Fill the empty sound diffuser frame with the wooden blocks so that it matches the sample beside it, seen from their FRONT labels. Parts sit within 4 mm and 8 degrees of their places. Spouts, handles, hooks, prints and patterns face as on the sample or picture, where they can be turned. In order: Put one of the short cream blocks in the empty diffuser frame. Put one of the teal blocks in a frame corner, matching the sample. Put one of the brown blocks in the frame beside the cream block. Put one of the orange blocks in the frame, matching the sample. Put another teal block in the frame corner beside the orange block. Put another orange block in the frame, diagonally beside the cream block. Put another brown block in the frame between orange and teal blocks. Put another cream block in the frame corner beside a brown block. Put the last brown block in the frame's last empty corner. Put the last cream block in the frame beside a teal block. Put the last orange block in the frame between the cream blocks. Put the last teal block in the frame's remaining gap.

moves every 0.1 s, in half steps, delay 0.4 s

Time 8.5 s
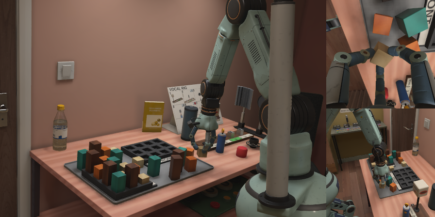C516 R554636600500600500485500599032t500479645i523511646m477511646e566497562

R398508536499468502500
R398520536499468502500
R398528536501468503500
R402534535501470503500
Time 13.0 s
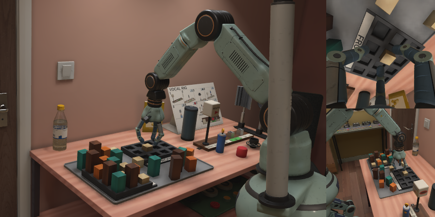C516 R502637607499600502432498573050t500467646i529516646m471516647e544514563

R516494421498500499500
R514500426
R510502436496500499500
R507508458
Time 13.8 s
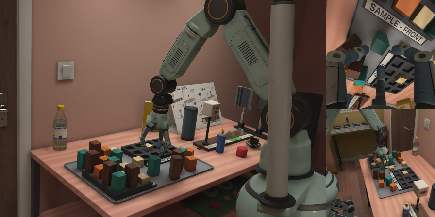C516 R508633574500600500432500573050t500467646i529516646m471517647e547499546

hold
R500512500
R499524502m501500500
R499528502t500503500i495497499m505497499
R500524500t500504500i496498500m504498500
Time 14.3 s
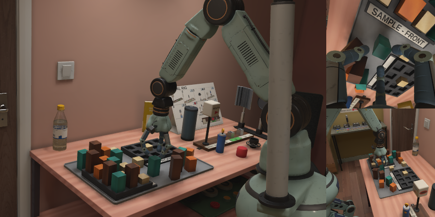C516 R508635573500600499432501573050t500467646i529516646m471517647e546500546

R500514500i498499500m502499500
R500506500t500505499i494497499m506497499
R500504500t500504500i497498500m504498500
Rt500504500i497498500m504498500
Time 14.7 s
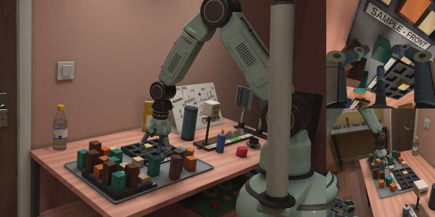C516 R508639573500600499432501573049t500468646i528516646m472516646e544502548

R500502500t500503501i502501501m499501501
Rt500504500m499501500
Rt500502499i494497498m506497498
Rt500506497i487493495m513493495
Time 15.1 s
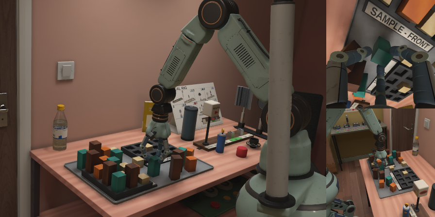C516 R508641573500600499432501573038t500474646i524513646m476513646e543503549

Rt500510495i482491492m518490492
R500496500t500508497i486494494m515493494
R499476502i486494494
R495456507t500507497
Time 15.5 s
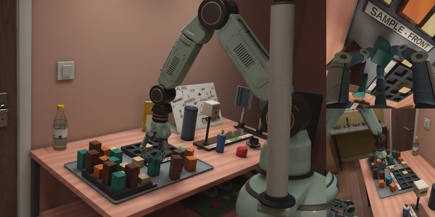C516 R508641573500600499432501573036t500477646i525513647m476513647e543503549

R489452519i485494494
R478460537t500508497i484494494m516493493
R467470558
R457480574
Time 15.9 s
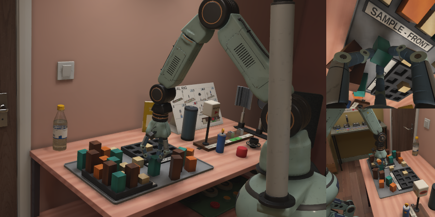C516 R508639574500600499432501573032t500479645i523511646m478511646e544502548

R451488584500498500500i484493493
R447494589
R448502587
R449506588502500501500
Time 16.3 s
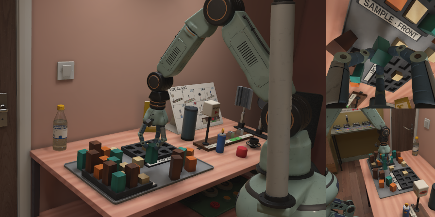C516 R503630581500600499432501573032t500479645i523511646m478511646e547501548

R450508586
R455510579
R463512563
R473512546
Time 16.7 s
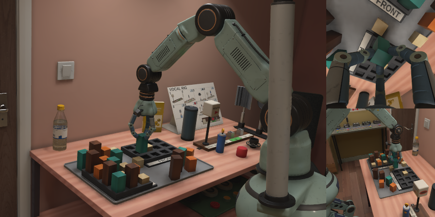C516 R492629600501600499431501573032t500479645i523511646m478511646e542511557

R484512526
R492510510
R497506503i484494493m517494492
hold
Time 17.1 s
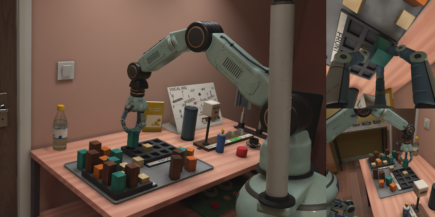C516 R483631617501600499432501573032t500479645i523511646m478511646e536525566

hold
R500498500
hold
hold
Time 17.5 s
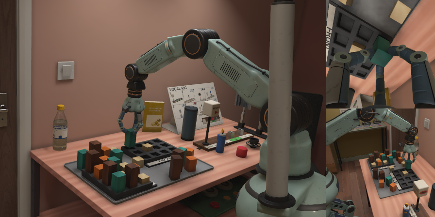C516 R480633621501600499432501573032t500479645i523511646m478511646e535530568

R500502500
R500508500
R501510503502502501500
R501510503
R500510500
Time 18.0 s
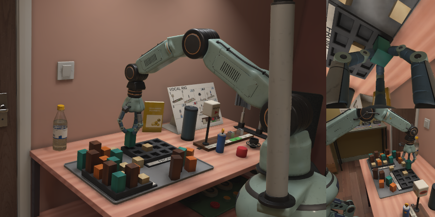C516 R480633621500600500432501573032t500479645i523511646m478511646e535530568

R500512500
R500512500
R500512500
R500512500
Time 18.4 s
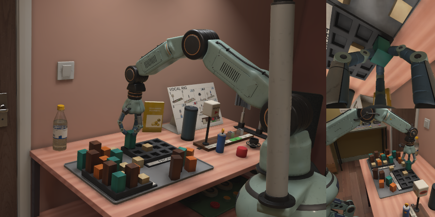C516 R480635621500600500432500573032t500479645i523511646m478511646e535530568

R500510500
R500510500
hold
hold
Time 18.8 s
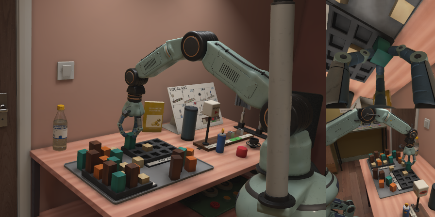C516 R480638621500600500432500573032t500479645i523511646m478511646e534532568

hold
Rt500505498i488496496m512496496
R500498500t500502499i496499499m504499499
R500496500t500499500i501501500m499501500
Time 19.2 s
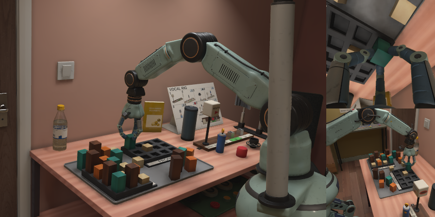C516 R480640621500600500432500573032t500479645i523511646m478511646e534533569

R500494500t500497500i503502500m497502500
R500478500t500495500i504502500m496502500
R499462497t500499500i500500499m500500499
R491460488t500493501i503502500m497502500
R479468476t500493501i502503500m497502500
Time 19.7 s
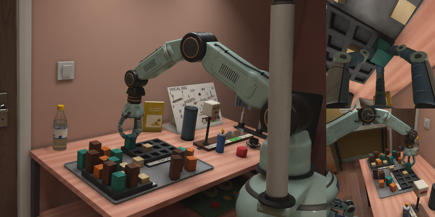C516 R480639621500600500432500573034t500478645i524512646m477512646e534533569

R464476459t500493501m497503501
R451480446
R448484439498498499500
R446490438t500499500m499501500
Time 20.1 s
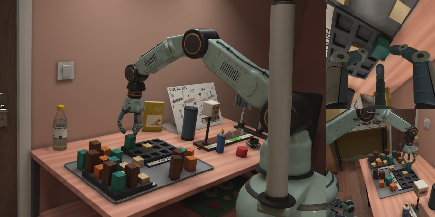C516 R480633620500600500432500574040t500474645i526513646m474514646e535529567

R444494436i501501500
R446498438
R446500438
R449502441500498500500
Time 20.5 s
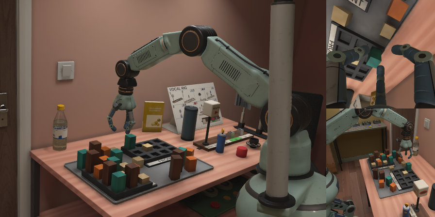C516 R469628608500600500432500573050t500467646i528516646m471516647e530528559

R452504445
R458506451
R473512469
R488514485
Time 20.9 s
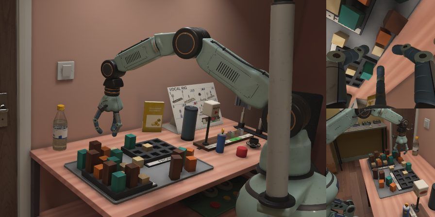C516 R458627596500600500432500573051t500467646i529517646m471517647e525529555

R497510497
hold
R500500500
hold
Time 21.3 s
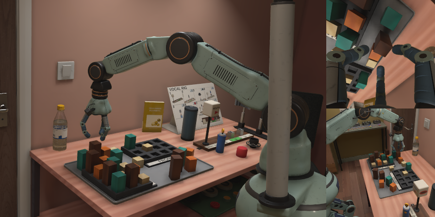C516 R449629586501600500431500572051t500467646i529517646m471517647e521533550

R500502500
R499512502
R499524502t500503500i497498500m503499500
R499528502t500503499i496498499m505497498
R499524502t500504500i497498500m504498500
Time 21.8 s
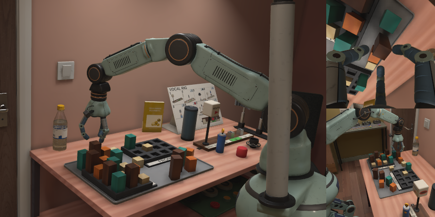C516 R449630585500600500431500572051t500467646i529517646m471517647e520534550

R500514500t500505500i497498500m503498500
R500506500t500503499i496497499m504497499
R500504500t500503501i498499501m503498501
Rt500503501i500500501m500500501
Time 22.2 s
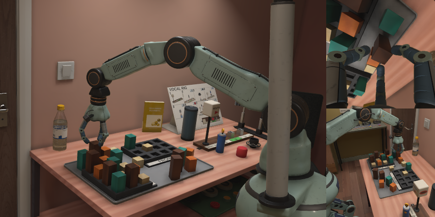C516 R449635586501600500431500572045t500469646i527515646m474515646e519536550

Ri501501501m499501501
Rt500501499i498499499m503499499
Rt500505498i491496497m509495497
Rt500510496i485492494m515492494
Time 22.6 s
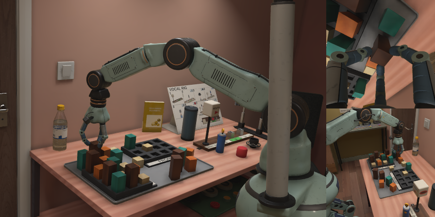C516 R449636586500600500431500572039t500473646i525514646m476513646e519538551

Rt500511495i483491493m517491492
R500496500
R500478500t500509496
R500458500
R500444500t500508497
R502438501i484493493
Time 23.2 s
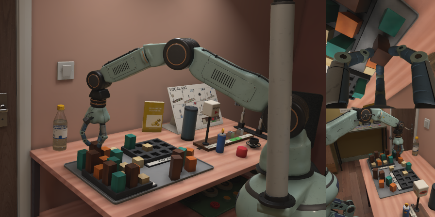C516 R449637586501600500431500572032t500478645i523512646m478511646e519538551

R513444507
R526456516
R547472529
R562486539
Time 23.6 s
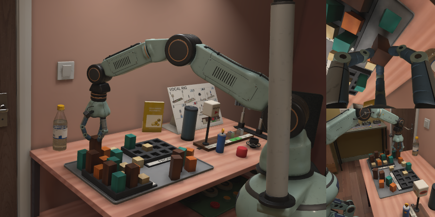C516 R449629586500600500431500572032t500478645i523512646m478511646e520534550

R569498546
R569506546m517494493
R569512544
R571516545
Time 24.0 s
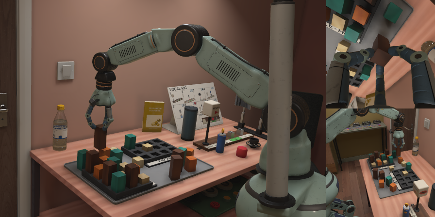C516 R454620589500600500431500572032t500478645i523512646m478511646e525525550

R571520545
R567522543
R566524543
R557520537
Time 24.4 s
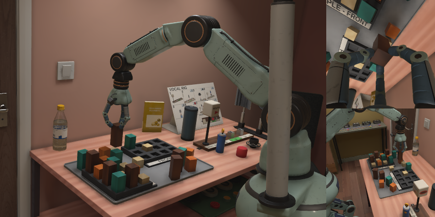C516 R470620599500600500431500572032t500478645i523512646m478511646e533518555

R536518524
R514514507
R504510501
hold
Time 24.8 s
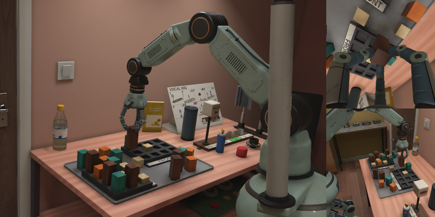C516 R485625608500600500431500572032t500478645i523512646m478511646e539516560

R500500500500502500500
hold
Ri483494493
hold
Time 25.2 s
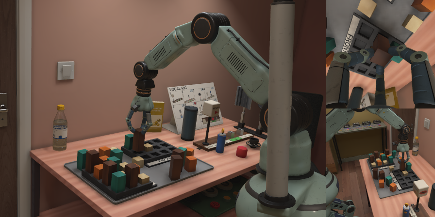C516 R490628611500600500431500572032t500478645i523512646m478511646e540516562

R499504502
R499508502
R499512502501502503500
R500512500
R500510500500500500500
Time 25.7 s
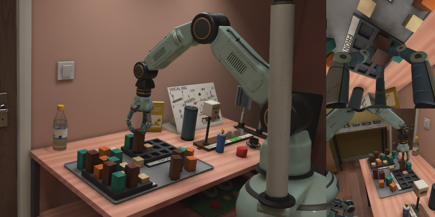C516 R490629611500600500432500573032t500478645i523512646m478511646e540516562

R500510500
R500512500
R500512500
R500510500
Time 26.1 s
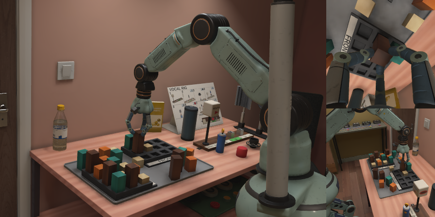C516 R490631611499600500432499573032t500478645i523512646m478511646e540517562

R500510500
R500508500
hold
hold
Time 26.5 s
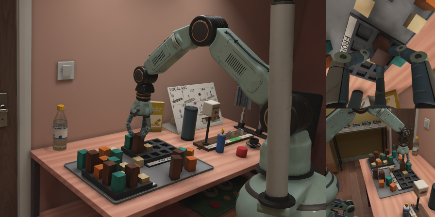C516 R490633611500600500432500573032t500478645i523512646m478511646e539519563

hold
Rt500504499i491497497m509497497
R500498500t500499500i499500500m501500500
Rt500498500i502501500m498501500
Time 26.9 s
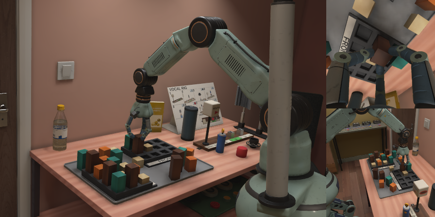C516 R490635611500600500432500573032t500478645i523512646m478511646e539519564

R500494500t500496500i503502500m497502500
R500476500t500496500i503502500m497502500
R498460499t500500499i499500500m500500499
R490466492t500495500i502502500m497503500
R475480487500498500500t500494501i502502500m497503500
R454496475500496500500t500493501
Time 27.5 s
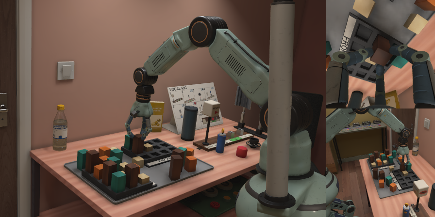C516 R489634612500600500432500573039t500475645i526514646m475513646e539519563

R439508468500494500500t500496501i502502500
R432516463500494500500
R431522462500496500500m499501500
R431528462500496500500
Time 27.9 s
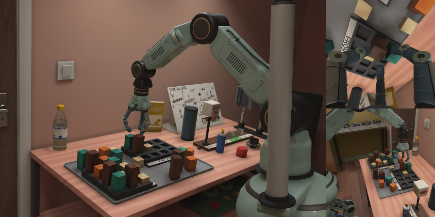C516 R486627610500600500431500573047t500469646i528515646m472515646e540516561

R434530464498494499500
R437530467500494500500
R446528472500496500500
R466522482
